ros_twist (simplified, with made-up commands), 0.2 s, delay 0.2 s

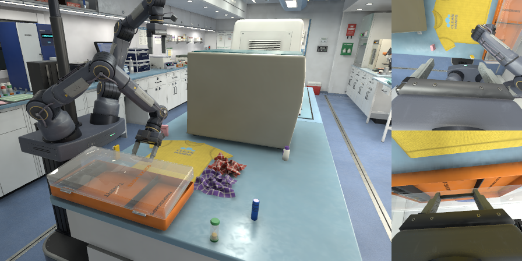R 478 -106 99, 1 -69 -72, 100 1 0, 80. L 414 167 531, 0 0 -100, 0 -100 0, 110. Base. Camera 1052 -907 579, -35 87 -34, 92 38 2

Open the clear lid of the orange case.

right_twist: {linear: {x: 0.003, y: -0.029, z: 0.111}, angular: {x: 0.43, y: 0.01, z: 0.00}}
right_gripper: {position: 0.066}
left_twist: {linear: {x: -0.002, y: -0.002, z: 0.001}, angular: {x: 0.00, y: 0.00, z: 0.00}}
left_gripper: {position: 0.110}
cmd_vel: {linear: {x: 0.000, y: 0.000}, angular: {z: 0.00}}
